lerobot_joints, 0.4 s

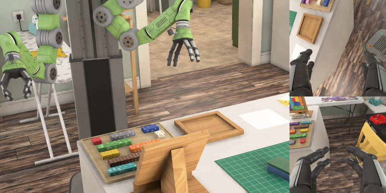R joints 25 4 15 123 65 -118 110, 563 -298 183, 76 13 -64, 16 -99 0, 42, tips 18 -29 146, 18 29 147, -18 29 147, -18 -29 147. L joints 65 -56 90 95 104 -162 59, 302 398 168, 47 -9 -88, -74 -59 -33, 126, tips 18 74 147, 18 -74 147, -18 -74 147, -18 74 147. Torso joints 754. Base. Camera 2305 64 857, -92 7 -39, 10 99 -6
{"right_j1.pos": 24.5, "right_j2.pos": 4.3, "right_j3.pos": 14.7, "right_j4.pos": 122.7, "right_j5.pos": 65.4, "right_j6.pos": -117.9, "right_j7.pos": 109.7, "right_grip.pos": 33, "right_thumb_x.pos": 18.4, "right_thumb_y.pos": -29.3, "right_thumb_z.pos": 146.4, "right_index_x.pos": 18.4, "right_index_y.pos": 28.5, "right_index_z.pos": 146.7, "right_middle_x.pos": -18.4, "right_middle_y.pos": 28.5, "right_middle_z.pos": 146.7, "right_ring_x.pos": -18.4, "right_ring_y.pos": -28.7, "right_ring_z.pos": 146.8, "left_j1.pos": 65.1, "left_j2.pos": -55.5, "left_j3.pos": 89.7, "left_j4.pos": 94.7, "left_j5.pos": 103.7, "left_j6.pos": -161.8, "left_j7.pos": 59.5, "left_grip.pos": 100, "left_thumb_x.pos": 18.4, "left_thumb_y.pos": 74.0, "left_thumb_z.pos": 146.6, "left_index_x.pos": 18.4, "left_index_y.pos": -74.1, "left_index_z.pos": 146.5, "left_middle_x.pos": -18.4, "left_middle_y.pos": -74.1, "left_middle_z.pos": 146.5, "left_ring_x.pos": -18.4, "left_ring_y.pos": 74.1, "left_ring_z.pos": 146.5, "t1.pos": 754.1, "forward.pos": 0.0, "left.pos": 0.0, "turn_left.pos": 0.0}

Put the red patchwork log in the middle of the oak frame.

{"right_j1.pos": 23.9, "right_j2.pos": 4.4, "right_j3.pos": 14.7, "right_j4.pos": 122.7, "right_j5.pos": 64.8, "right_j6.pos": -117.9, "right_j7.pos": 109.9, "right_grip.pos": 33, "right_thumb_x.pos": 18.4, "right_thumb_y.pos": -29.6, "right_thumb_z.pos": 146.0, "right_index_x.pos": 18.4, "right_index_y.pos": 29.0, "right_index_z.pos": 146.9, "right_middle_x.pos": -18.4, "right_middle_y.pos": 28.9, "right_middle_z.pos": 146.9, "right_ring_x.pos": -18.4, "right_ring_y.pos": -28.6, "right_ring_z.pos": 147.0, "left_j1.pos": 65.1, "left_j2.pos": -54.6, "left_j3.pos": 89.6, "left_j4.pos": 93.6, "left_j5.pos": 103.6, "left_j6.pos": -161.7, "left_j7.pos": 59.4, "left_grip.pos": 100, "left_thumb_x.pos": 18.4, "left_thumb_y.pos": 74.0, "left_thumb_z.pos": 146.6, "left_index_x.pos": 18.4, "left_index_y.pos": -74.1, "left_index_z.pos": 146.5, "left_middle_x.pos": -18.4, "left_middle_y.pos": -74.1, "left_middle_z.pos": 146.5, "left_ring_x.pos": -18.4, "left_ring_y.pos": 74.1, "left_ring_z.pos": 146.5, "t1.pos": 754.1, "forward.pos": 5.5, "left.pos": 10.9, "turn_left.pos": 0.3}
